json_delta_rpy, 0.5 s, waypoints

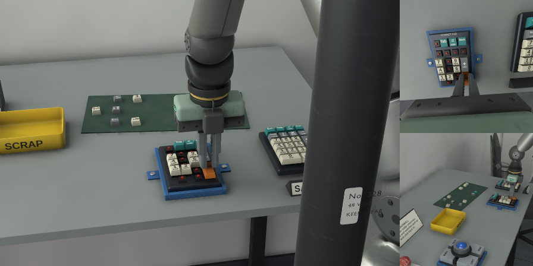R 471 142 48, 0 0 -100, 1 -100 0, 9. Camera -424 318 647, 84 -15 -51, -18 -98 0

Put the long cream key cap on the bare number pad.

{"arm": {"position": {"x": 182.0, "y": -52.9, "z": 14.3}, "rotation": {"roll": 0.0, "pitch": 0.1, "yaw": -1.7}, "grip": 0.41}}
